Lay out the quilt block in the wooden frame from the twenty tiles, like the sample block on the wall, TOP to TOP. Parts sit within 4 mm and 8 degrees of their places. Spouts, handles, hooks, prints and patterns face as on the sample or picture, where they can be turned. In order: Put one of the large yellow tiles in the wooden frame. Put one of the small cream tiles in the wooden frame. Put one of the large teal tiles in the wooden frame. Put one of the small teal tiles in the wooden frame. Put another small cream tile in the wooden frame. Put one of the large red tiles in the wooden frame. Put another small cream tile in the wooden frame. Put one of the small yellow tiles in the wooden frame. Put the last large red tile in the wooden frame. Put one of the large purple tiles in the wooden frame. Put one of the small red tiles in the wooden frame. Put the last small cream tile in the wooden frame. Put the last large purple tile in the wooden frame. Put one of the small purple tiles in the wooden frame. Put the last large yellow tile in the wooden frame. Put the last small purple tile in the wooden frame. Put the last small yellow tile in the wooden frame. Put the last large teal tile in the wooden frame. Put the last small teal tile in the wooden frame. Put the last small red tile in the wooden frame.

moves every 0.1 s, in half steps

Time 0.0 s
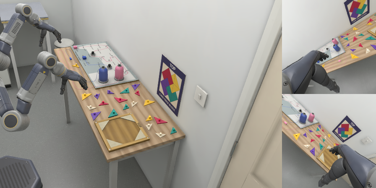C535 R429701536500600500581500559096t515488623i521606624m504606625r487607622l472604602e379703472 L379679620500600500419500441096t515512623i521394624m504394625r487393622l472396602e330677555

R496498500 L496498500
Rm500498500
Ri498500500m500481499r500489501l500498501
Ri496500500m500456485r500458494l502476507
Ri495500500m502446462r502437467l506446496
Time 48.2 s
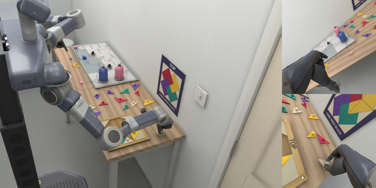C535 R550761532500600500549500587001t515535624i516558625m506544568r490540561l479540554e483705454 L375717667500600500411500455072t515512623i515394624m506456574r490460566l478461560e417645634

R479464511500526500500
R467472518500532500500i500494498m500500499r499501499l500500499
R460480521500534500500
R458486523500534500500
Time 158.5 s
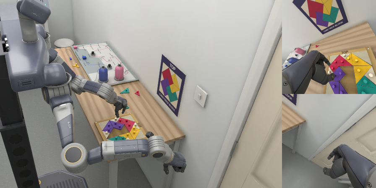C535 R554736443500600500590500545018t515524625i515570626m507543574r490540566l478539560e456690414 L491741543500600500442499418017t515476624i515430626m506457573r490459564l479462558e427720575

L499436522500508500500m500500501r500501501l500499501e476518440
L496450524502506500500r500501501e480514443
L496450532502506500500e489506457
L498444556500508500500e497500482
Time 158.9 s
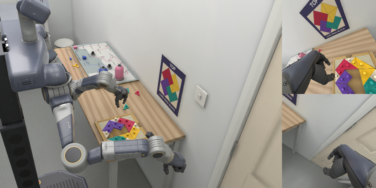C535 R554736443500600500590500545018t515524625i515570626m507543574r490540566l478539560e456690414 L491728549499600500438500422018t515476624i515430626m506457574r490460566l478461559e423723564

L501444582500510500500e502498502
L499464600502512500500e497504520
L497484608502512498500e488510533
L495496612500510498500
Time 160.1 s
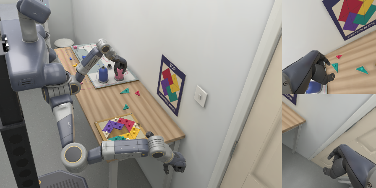C535 R554736443500600500590500545018t515524625i515570626m507543574r490540566l478539560e456690414 L484720617500600500422500438018t515476624i515430626m506457574r490460566l478461559e416726583

L455500603500508500500
L449500601500508498500
L445498597500508498500
L442498594502506500500e485494545
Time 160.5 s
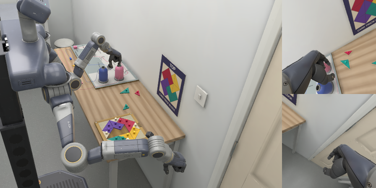C535 R554736443500600500590500545018t515524625i515570626m507543574r490540566l478539560e456690414 L474720639500600500418500443018t515476624i515430626m506457574r490460566l478461559e414726591

L438498592502506500500
L432500590500506500500
L428500587500504500500
L424500583500504500500
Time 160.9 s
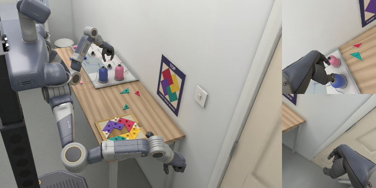C535 R554736443500600500590500545018t515524625i515570626m507543574r490540566l478539560e456690414 L460720658500600500416500446018t515476624i515430626m506457574r490460566l478461559e410724601

L422500581500504500500
L421500579500504500500
L417500579500504500500
L415500575500504500500
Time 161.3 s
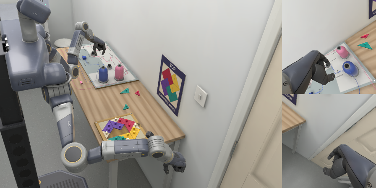C535 R554736443500600500590500545018t515524625i515570626m507543574r490540566l478539560e456690414 L443720676500600500414500449018t515476624i515430626m506457574r490460566l478461559e406720611

L415498573
L413498570502502500500
L413500570502502500500
L411506568500502500500
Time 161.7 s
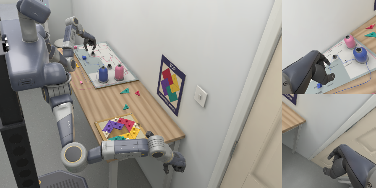C535 R554736443500600500590500545018t515524625i515570626m507543574r490540566l478539560e456690414 L425720692500600500413500451018t515476624i515430626m506457574r490460566l478461559e400714621

L411514566500502500500
L414526562500502500500
L418542559502502500500
L428560551502502500500
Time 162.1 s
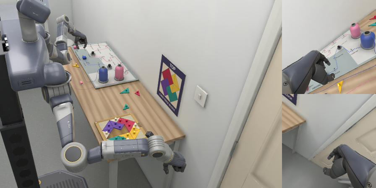C535 R554736443500600500590500545018t515524625i515570626m507543574r490540566l478539560e456690414 L406726705500600500412500453018t515476624i515430626m506457574r490460566l478461559e390708629

L439576544
L452590533
L466596524
L479590515502502500500
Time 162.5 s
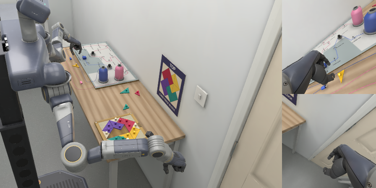C535 R554736443500600500590500545018t515524625i515570626m507543574r490540566l478539560e456690414 L395745713500600500412500453018t515476624i515430626m506457574r490460566l478461559e383707631

L487578507
L494560502
L498542500
L500520498
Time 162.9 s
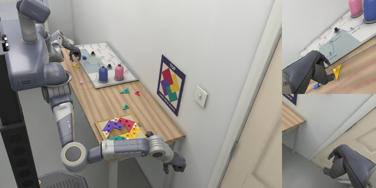C535 R554736443500600500590500545018t515524625i515570626m507543574r490540566l478539560e456690414 L394759715500600500411500454018t515476624i515430626m506457574r490460566l478461559e381707631

L500504498
hold
hold
hold
L498500498t500499500i500502500
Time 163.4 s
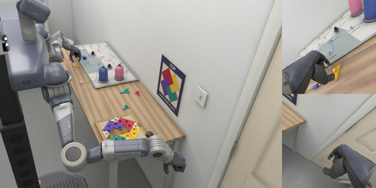C535 R554736443500600500590500545018t515524625i515570626m507543574r490540566l478539560e456690414 L394760715500600500411500454018t515476624i515430626m506457574r490460566l478461559e381707631

L500514498t500490500i500510500
L500526496498500500500t500488500i501512500
L498530496t500497499i500504499
L498524498t501494498i501507498m500500497r500500498l501500498
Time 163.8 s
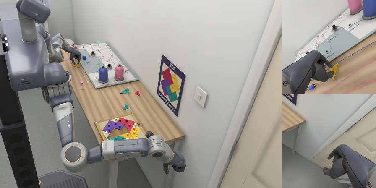C535 R554736443500600500590500545018t515524625i515570626m507543574r490540566l478539560e456690414 L394765714500600499411500454004t515467624i516440625m506457574r490460566l478461559e381707631

L498514500t500501500i500501500m499500500r500500501l501500500
Lt501496499i501505499m500500499r500500499l501500500
Lt500496499i501505499m500500497r500500497l500500498
Lr500500497
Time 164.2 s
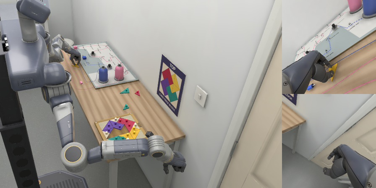C535 R554736443500600500590500545018t515524625i515570626m507543574r490540566l478539560e456690414 L394766714500600499411500454001t515466624i516443625m506457571r490460563l479461557e380707631

Lm500500497r500500497l500500497
Lm500500497r500500497l500500498
L498496498t500495499m500500497l500499498
L498482500r500499498
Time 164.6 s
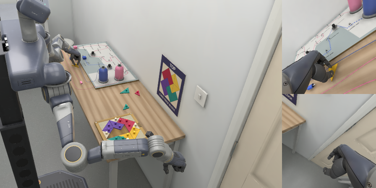C535 R554736443500600500590500545018t515524625i515570626m507543574r490540566l478539560e456690414 L394766714500600499411500454001t515466624i516443625m506456568r490460560l478460555e380707631

L500462500
L502440496500498500500
L503424492500494500500
L509410485500492500500
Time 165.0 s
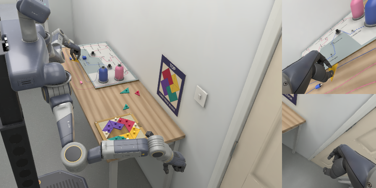C535 R554736443500600500590500545018t515524625i515570626m507543574r490540566l478539560e456690414 L395752713500600500413500451001t515466624i516443625m506456567r490459560l478460554e382708630

L518404475500490500500
L531412460500490500500
L544430443498490500500
L555454429498490500500t501496499m500499499r500499499l500500499
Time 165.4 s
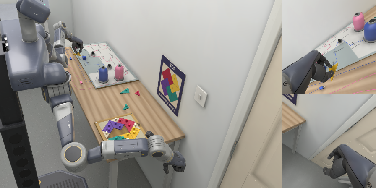C535 R554736443500600500590500545018t515524625i515570626m507543574r490540566l478539560e456690414 L403734704500600500417500445001t515466624i516443625m506456567r490459560l478460554e389713625

L561476420500490500500
L564490416500490500500e536544436
L564496416498490498500e532540434
L562500416498490498500
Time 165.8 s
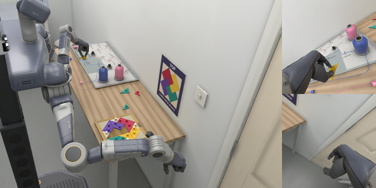C535 R554736443500600500590500545018t515524625i515570626m507543574r490540566l478539560e456690414 L417732685500600500421500438002t515466624i516443625m506455566r490458559l478460553e396723611

L562502414498490500500
L562500414500492500500
L560500414500492500500
L558500414498490500500
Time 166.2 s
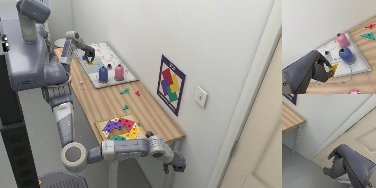C535 R554736443500600500590500545018t515524625i515570626m507543574r490540566l478539560e456690414 L431733666500600501426500433002t515466624i516443625m506455566r490458559l478460553e397730596

L558500414498490500500
L558500412500490500500
L556500412500490500500
L552500409498490498500t502495499
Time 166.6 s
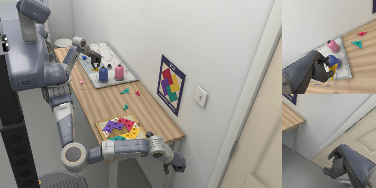C535 R554736443500600500590500545018t515524625i515570626m507543574r490540566l478539560e456690414 L444733647500600501431500427002t515466624i516443625m506455566r490458559l478460553e395734584

L552500409498490498500
L550502409498490500500
L550502409500490500500
L548500407500490500500
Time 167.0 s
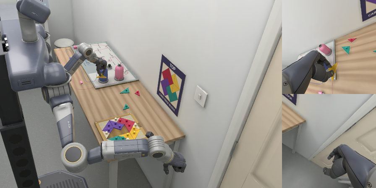C535 R554736443500600500590500545018t515524625i515570626m507543574r490540566l478539560e456690414 L456733626500600501437501422001t516465624i516443625m506455566r490458559l478460553e392736578

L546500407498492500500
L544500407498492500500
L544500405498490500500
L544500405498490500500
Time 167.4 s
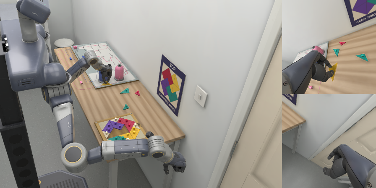C535 R554736443500600500590500545018t515524625i515570626m507543574r490540566l478539560e456690414 L466733605500600500443500418001t516465624i516443625m506455566r490458559l478460553e394736576

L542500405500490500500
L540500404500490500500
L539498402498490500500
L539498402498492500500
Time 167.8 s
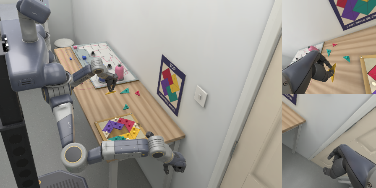C535 R554736443500600500590500545018t515524625i515570626m507543574r490540566l478539560e456690414 L475733584500600500449500414000t517463623i517445624m506455566r490458559l478460553e403733574

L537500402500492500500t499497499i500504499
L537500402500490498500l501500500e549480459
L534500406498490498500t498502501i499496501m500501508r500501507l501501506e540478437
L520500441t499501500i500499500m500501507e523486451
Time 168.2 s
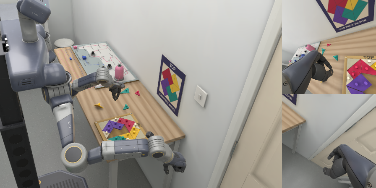C535 R554736443500600500590500545018t515524625i515570626m507543574r490540566l478539560e456690414 L484733563500600500455500411000t515462623i516445625m506457571r490459563l479461557e413729565

L505498480t499503501i499497501m500500506e507494482
L498498502500500500500t500500501i500501500
Lt500497499i500503499m500500498r500500498l500500498
Lt500500501i500499500m500500499r500501500l500501500
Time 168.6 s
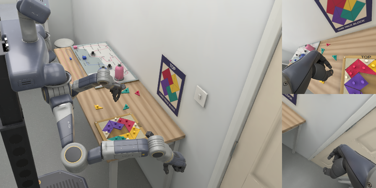C535 R554736443500600500590500545018t515524625i515570626m507543574r490540566l478539560e456690414 L484733563500600501455500411000t515462623i517447624m506456573r490459564l479461558e414728562

Lm500500501l500500501
Lt500504501i499494501r500500502
L492502505500496500500t500511500i499487501
L483508513500490500500t500512500i499487501e487504487
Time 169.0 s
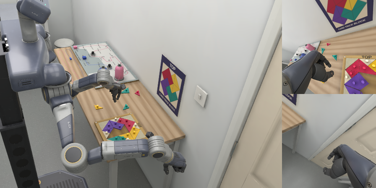C535 R554736443500600500590500545018t515524625i515570626m507543574r490540566l478539560e456690414 L483734563500600501457500410008t515470625i516436626m506456574r490460566l479461560e413729562

L473516520500482500500i499491500e476508476
L464520526500476500500e468510476
L456524533500470500500e463512478
L451530539500466500500e461512477
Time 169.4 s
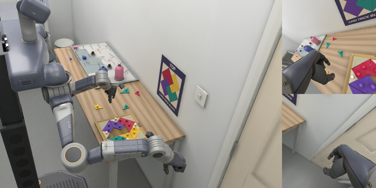C535 R554736443500600500590500545018t515524625i515570626m507543574r490540566l478539560e456690414 L475739569500600500475500403017t515476625i515430625m506456574r490460566l479461560e406731558

L449532541500464500500e461510477
L447532539500462500500e463508480
L447532539500462500500e465506484
L447532539500464500500e467504486
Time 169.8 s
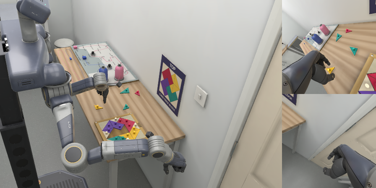C535 R554736443500600500590500545018t515524625i515570626m507543574r490540566l478539560e456690414 L464746578500600500503500400018t515476625i515430625m506456574r490460566l479461560e398733554

L449536539502464500500e469504490
L449540537502462500500e472504494
L456538533500466500500e478504499
L464536526500472500500e484504501
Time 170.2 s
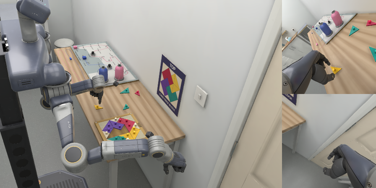C535 R554736443500600500590500545018t515524625i515570626m507543574r490540566l478539560e456690414 L455754585500600500529500404018t515476625i515430625m506456574r490460566l479461560e391734553

L477534519500476500500
L485528511500482502500
L492516503500490500500
L496506500
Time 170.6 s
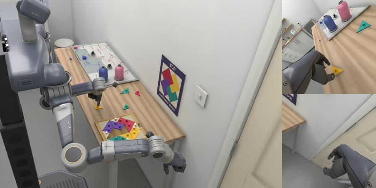C535 R554736443500600500590500545018t515524625i515570626m507543574r490540566l478539560e456690414 L452759587500600500540500408018t515476625i515430625m506456574r490460566l479461560e390734553

hold
hold
L498514502498500500500t500492500i500506500
L498528502t500488500i501512500
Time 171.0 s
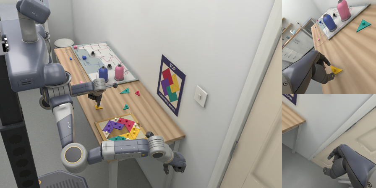C535 R554736443500600500590500545018t515524625i515570626m507543574r490540566l478539560e456690414 L452762587500600500540500408012t515472625i515434626m506456574r490460566l479461560e389735554

L496530502t500493500i501511500
L496526502t500494500
L498516502t500496499i500503499r500500499
L498504500t501493498i501505498m500500497r500500497l500500497
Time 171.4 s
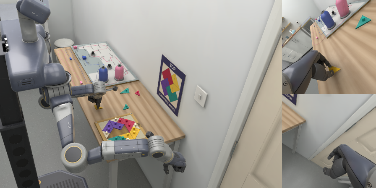C535 R554736443500600500590500545018t515524625i515570626m507543574r490540566l478539560e456690414 L452766587500600500540500408001t515465625i516442625m506456574r490460566l479461560e387735555

hold
Lt501494498i501506498m500500497r500500497
Lm500500497r500500497l501499498
Lm500500497r500500497l501499498
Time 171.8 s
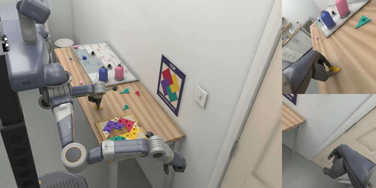C535 R554736443500600500590500545018t515524625i515570626m507543574r490540566l478539560e456690414 L452766587500600500540500408001t515465624i516442625m507456570r490460562l479460556e387735555

L498496502m500500497l500499498
L498482502m500500497r500499498l500500498
L498466500500502500500
L500460496500512500500
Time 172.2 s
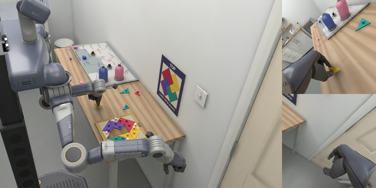C535 R554736443500600500590500545018t515524625i515570626m507543574r490540566l478539560e456690414 L453761587500600500538499408001t515465624i516442625m507456567r490459559l479460554e389735554

L507462492500522500500
L517468483500530500500
L530472474500536500500
L536478468500538500500
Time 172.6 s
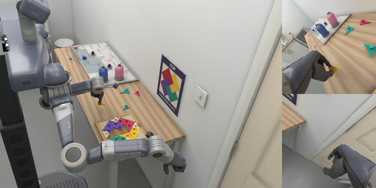C535 R554736443500600500590500545018t515524625i515570626m507543574r490540566l478539560e456690414 L458754583500600500515500401001t515465624i516442625m507456567r490459559l479460554e390735554

L540484465500538500500
L541490463500540500500
L541492463500540500500
L538494464498538498500
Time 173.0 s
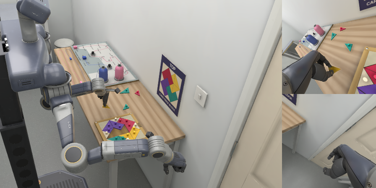C535 R554736443500600500590500545018t515524625i515570626m507543574r490540566l478539560e456690414 L467752574499600500485500401001t515465624i516442625m507456567r490459559l479460554e392734552

L538496464498538498500
L537498462500538500500e505494488
L536498464500538500500e505494488
L534498464500538498500e504498494
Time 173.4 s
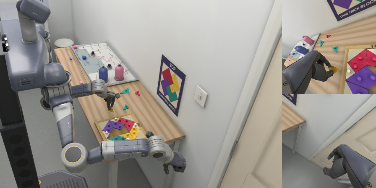C535 R554736443500600500590500545018t515524625i515570626m507543574r490540566l478539560e456690414 L476752566499600500458499409001t515465624i516442625m507456567r490459559l479460554e393733550

L530500466498538498500
L528500466498538498500
L528498466500538498500
L526498466500538500500
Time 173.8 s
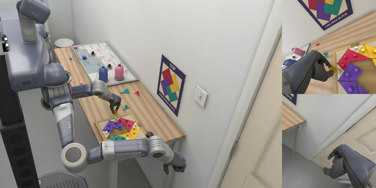C535 R554736443500600500590500545018t515524625i515570626m507543574r490540566l478539560e456690414 L483752559499600500433500425001t515465624i516442625m507456567r490459559l479460554e394733550

L524498466500538500500
L522500467498538498500
L518500467498538498500
L516498467500538498500
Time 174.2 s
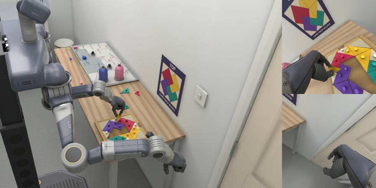C535 R554736443500600500590500545018t515524625i515570626m507543574r490540566l478539560e456690414 L488752551499600500415499448001t515465624i516442625m507456567r490459559l479460554e395733551

L514498469500538500500
L514500469498538500500
L512502469498538498500
L510502471500538498500
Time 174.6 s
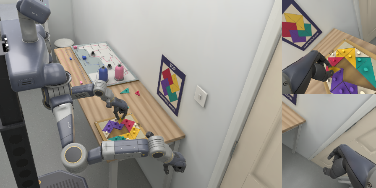C535 R554736443500600500590500545018t515524625i515570626m507543574r490540566l478539560e456690414 L491753544500600500403499474001t515465624i516442625m507456567r490459559l479460554e396733551

L508502470500538500500
L506500470498538500500
L504502470498538500500
L506506472500538498500e506496494
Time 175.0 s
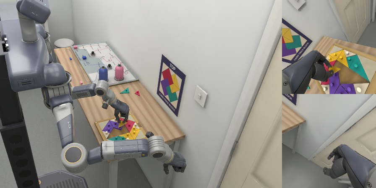C535 R554736443500600500590500545018t515524625i515570626m507543574r490540566l478539560e456690414 L493753537499600500400499503001t515465624i516442625m507456567r490459559l479460554e397733552

L504508472500538498500
L502510474498534500500
L501512482500528500500
L501512488500522500500
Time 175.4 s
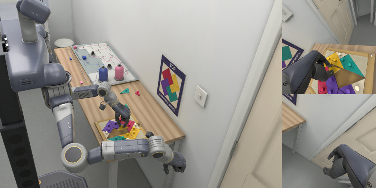C535 R554736443500600500590500545018t515524625i515570626m507543574r490540566l478539560e456690414 L494756532499600500404499527001t515465624i516442625m507456567r490459559l479460554e398732551

L498512494498516500500
hold
hold
hold
hold
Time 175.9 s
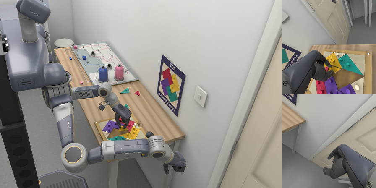C535 R554736443500600500590500545018t515524625i515570626m507543574r490540566l478539560e456690414 L495757532499600499405500532001t515465624i516442625m507456567r490459559l479460554e399732552

L498514502502500498500
L498528504504500498500
L498530504
L500524502
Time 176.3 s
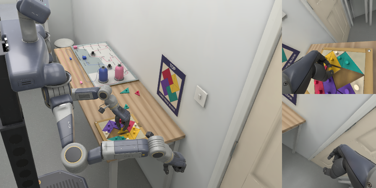C535 R554736443500600500590500545018t515524625i515570626m507543574r490540566l478539560e456690414 L495762532500600501405499532001t515465624i516442625m507456567r490459559l479460554e397733553

L504514500
L508506499
L506500498500500498500
hold
